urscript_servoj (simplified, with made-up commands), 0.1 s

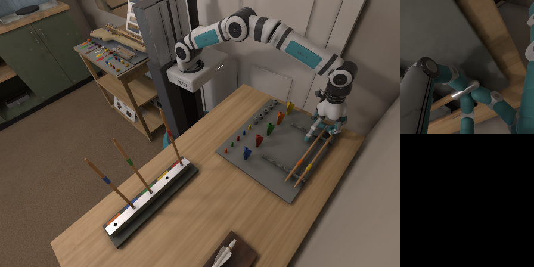R joints -3 55 54 -3 63 7, 803 27 21, 13 -4 -99, 99 -5 14, 10, tips 0 -13 132, 102 -33 138, 8 11 132, -8 11 133, -101 -33 138. Torso joints 530. Base. Camera 837 -693 718, -49 42 -76, 74 66 -11
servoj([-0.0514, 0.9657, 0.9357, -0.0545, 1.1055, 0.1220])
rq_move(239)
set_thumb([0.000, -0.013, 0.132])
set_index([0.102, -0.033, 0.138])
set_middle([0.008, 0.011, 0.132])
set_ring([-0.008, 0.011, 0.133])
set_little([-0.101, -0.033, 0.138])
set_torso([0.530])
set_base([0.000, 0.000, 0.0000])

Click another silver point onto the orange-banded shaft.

servoj([-0.0528, 0.9660, 0.9355, -0.0547, 1.1051, 0.1231])
rq_move(255)
set_thumb([0.000, -0.009, 0.131])
set_index([0.102, -0.032, 0.138])
set_middle([0.008, 0.009, 0.131])
set_ring([-0.007, 0.009, 0.132])
set_base([0.000, 0.000, 0.0005])
